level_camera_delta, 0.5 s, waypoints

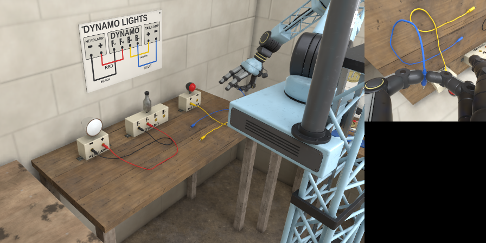R 306 689 1545, -47 88 -7, -79 -46 -41, 3, tips 0 -15 157, 30 94 176, 0 11 159, -30 98 175. Base. Camera 1692, 1 50 87, 100 -3 0

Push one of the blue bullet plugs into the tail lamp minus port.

R400590500490455514497t500516490i500500500m500473481r500500500 B500500499
